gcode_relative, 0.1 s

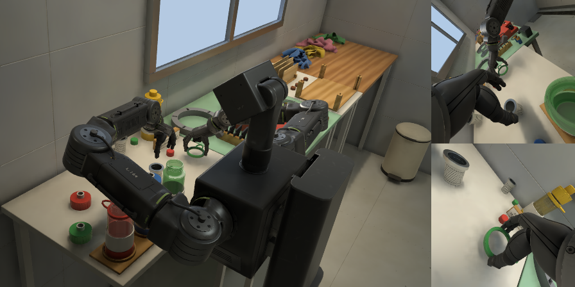R 445 -414 845, 1 0 -100, 96 28 0, 62, tips 13 3 105, 20 77 106, 5 77 105, -8 33 51, -18 33 46. L 427 -178 966, -1 0 -100, -4 100 0, 60, tips 12 -3 105, 20 -75 105, 5 -75 105, -8 -34 56, -18 -32 50. Base. Camera -254 817 1736, 39 -77 -51, -85 -52 13

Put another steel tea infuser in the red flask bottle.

T1 G91 G1 X-5.0 Y15.3 Z13.4 A-0.1 B-0.1 C4.0 S46.6
T1 M100 (ring) 0.0 -0.1 -1.3
T2 G91 G1 X5.7 Y-3.9 Z-9.4 A0.1 B-0.1 C-4.0 S60.1
